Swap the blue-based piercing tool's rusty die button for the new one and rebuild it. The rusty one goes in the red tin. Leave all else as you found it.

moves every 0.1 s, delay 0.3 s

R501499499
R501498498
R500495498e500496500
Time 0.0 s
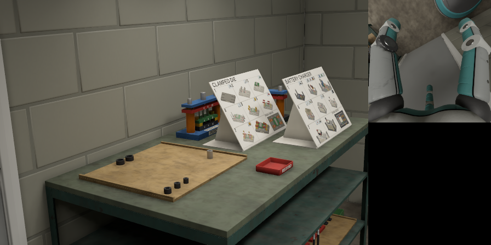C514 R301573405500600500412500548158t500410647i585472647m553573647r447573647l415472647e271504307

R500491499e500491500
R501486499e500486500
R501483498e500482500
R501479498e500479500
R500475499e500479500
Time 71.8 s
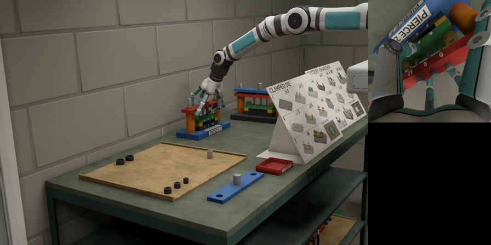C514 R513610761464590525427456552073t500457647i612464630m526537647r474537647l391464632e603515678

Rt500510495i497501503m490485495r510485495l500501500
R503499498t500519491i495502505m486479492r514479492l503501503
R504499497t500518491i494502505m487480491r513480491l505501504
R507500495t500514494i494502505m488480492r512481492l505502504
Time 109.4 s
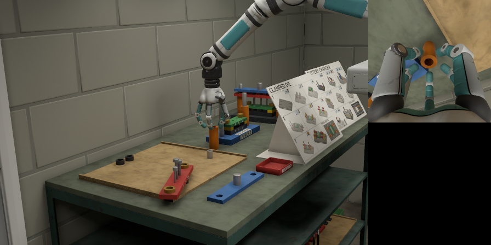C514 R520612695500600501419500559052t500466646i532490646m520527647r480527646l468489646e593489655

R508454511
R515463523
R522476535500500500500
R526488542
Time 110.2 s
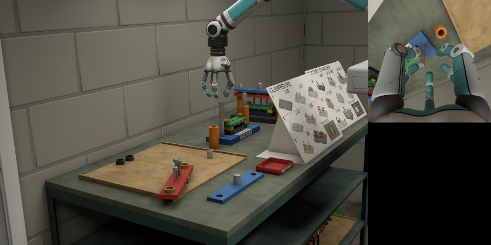C514 R528584709500600501419499559052t500466646i532490646m520527647r480527646l468489646e603474658

R527499543
R527499544
R528500544500499500500
R528501543
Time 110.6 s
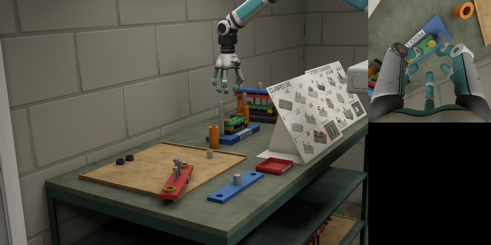C514 R540584728500600500419500559052t500466646i532490646m520527647r480527646l468489646e608476667

R526505541
R522516536
R518527528
R511532516
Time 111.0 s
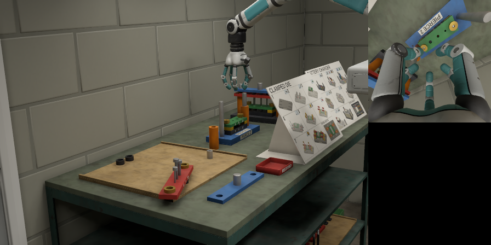C514 R551584748500600500418500558052t500466646i532490646m520527647r480527646l468489646e613483676

R505530506
R501523500
R501515498
R501507498
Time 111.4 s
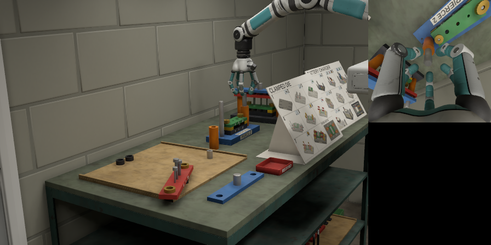C514 R559595761500600500418500558052t500466646i532490646m520527647r480527646l468489646e615495684

hold
hold
hold
hold
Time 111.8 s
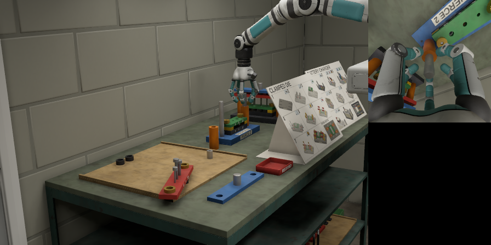C514 R559602761500600500418500558052t500466646i532490646m520527647r480527646l468489646e615499685

hold
R500499499
hold
R500499498
hold
R501499499
hold
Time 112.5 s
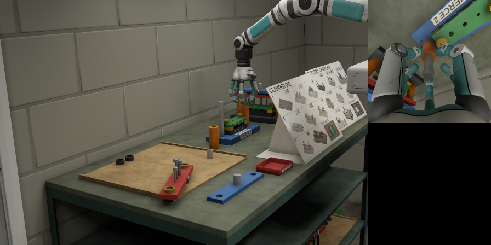C514 R558602761500600500418500558052t500466646i532490646m520527647r480527646l468489646e615499685

R502504499
R502510499
R502513499
R501513499500501500500
